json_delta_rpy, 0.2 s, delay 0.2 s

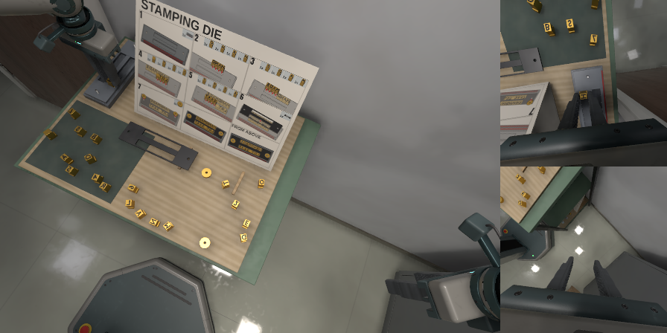R 511 -475 206, 0 1 -100, 61 -79 0, 50. L 663 353 57, 0 0 -100, -5 100 0, 21. Base. Camera 381 -155 717, 35 7 -94, 46 -88 10

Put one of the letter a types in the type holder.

{"left": {"position": {"x": -4.1, "y": -0.5, "z": 15.0}, "grip": 0.20}}
